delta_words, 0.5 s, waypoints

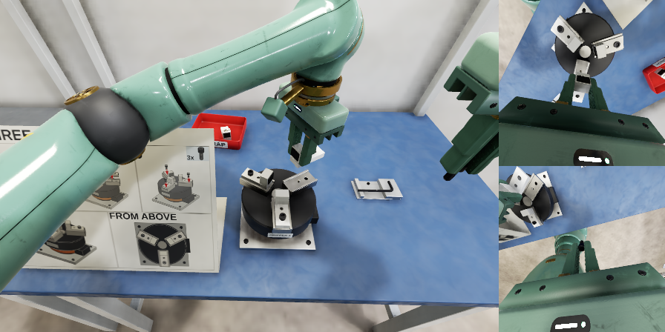R 236 181 176, 0 100 0, 100 0 -5, 11. L 94 301 311, 0 100 0, -48 0 88, 25. Base. Camera 510, 0 74 68, 100 0 0

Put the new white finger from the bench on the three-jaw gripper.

R right 0 close 11 L right 1 down 49 tipaway 0 close 24
